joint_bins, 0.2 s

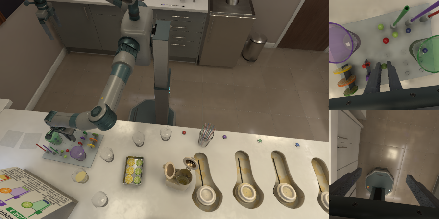R joints 112 12 -90 79 -70 98 -112, 621 2 396, 0 0 -100, 0 -100 0, 128. L joints 33 93 -55 104 87 -68 -88, 405 636 60, 0 0 -100, 98 -18 0, 17. Torso joints 846. Base. Camera -222 1100 1202, 4 -55 -83, -100 -9 1

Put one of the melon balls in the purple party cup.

128 128 128 127 128 128 128 255 136 144 128 128 143 123 114 29 127 128 128 128
